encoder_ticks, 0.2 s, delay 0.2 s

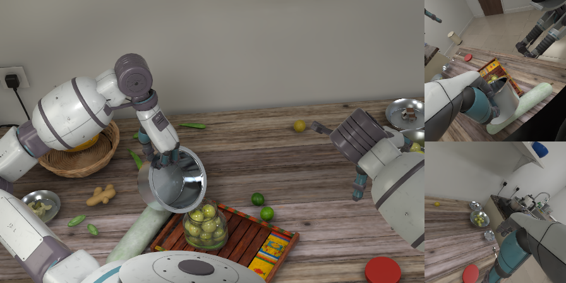R joints 136 29 -70 109 -110 103 -107, 711 10 362, 0 0 -100, 100 0 0, 119, tips 21 -14 152, 30 130 154, 6 130 155. L joints 114 93 -55 116 113 -101 -51, 480 520 258, -6 37 -93, -17 91 37, 0, tips 21 -53 152, 29 -72 153, 6 -74 154. Torso joints 283. Camera -201 -544 1543, 45 54 -71, 70 -71 -10
3598,2382,1256,3290,793,3221,833,119,21,-14,152,30,130,154,6,130,155,3345,3106,1420,3368,3339,902,1463,0,21,-53,152,29,-72,153,6,-74,154,283

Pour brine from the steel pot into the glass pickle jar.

3598,2382,1257,3290,793,3221,833,119,21,-14,152,30,130,154,6,130,155,3347,3099,1424,3367,3338,893,1471,0,24,-70,145,29,-58,148,6,-64,150,283
